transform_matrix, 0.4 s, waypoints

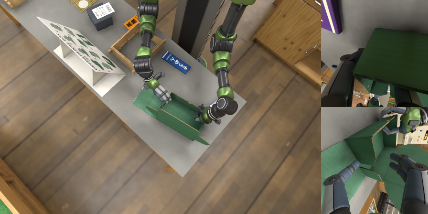R 491 145 71, 21 86 -47, 11 46 88, 69, tips 0 -44 145, 12 43 146, -12 43 147. L 435 331 20, -19 -37 -91, 98 -4 -19, 0, tips 0 5 143, 12 -8 146, -12 -9 144. Base. Camera 837 281 1167, -26 -12 -96, -54 84 5
right matrix: -0.972 0.109 0.209 0.491 0.236 0.459 0.857 0.145 -0.002 0.882 -0.472 0.071; gripper: 0.069; thumb: 0.000 -0.044 0.145; index: 0.012 0.043 0.146; middle: -0.012 0.043 0.147
left matrix: -0.034 0.981 -0.191 0.435 0.926 -0.041 -0.375 0.331 -0.375 -0.190 -0.907 0.020; gripper: 0.000; thumb: 0.000 0.005 0.143; index: 0.012 -0.008 0.146; middle: -0.012 -0.009 0.144
base: 0.000 0.000 0.000

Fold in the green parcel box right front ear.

right matrix: -0.970 0.113 0.214 0.491 0.242 0.459 0.855 0.138 -0.002 0.881 -0.473 0.071; gripper: 0.070; thumb: 0.000 -0.043 0.146
left matrix: -0.033 0.981 -0.193 0.434 0.926 -0.043 -0.376 0.330 -0.377 -0.192 -0.906 0.017; thumb: 0.000 -0.017 0.130; index: 0.012 0.019 0.130; middle: -0.012 0.013 0.131
